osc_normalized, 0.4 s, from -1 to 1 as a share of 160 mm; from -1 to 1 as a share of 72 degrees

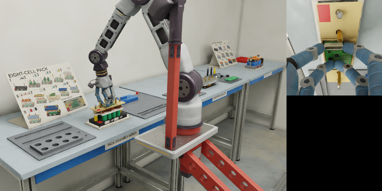R 691 74 973, -2 -18 -98, 100 0 -2, 29, tips 18 -23 147, 18 22 147, -18 7 147, -18 -6 147. Base. Camera -374 989 1430, 64 -72 -29, -74 -67 1

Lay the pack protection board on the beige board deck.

[0.000, 0.000, 0.000, 0.000, 0.000, 0.000, 0.43, 0.000, -0.038, 0.001, 0.000, 0.032, 0.002, 0.000, 0.032, 0.003, 0.000, -0.032, 0.003, 0.000, 0.000, 0.000]
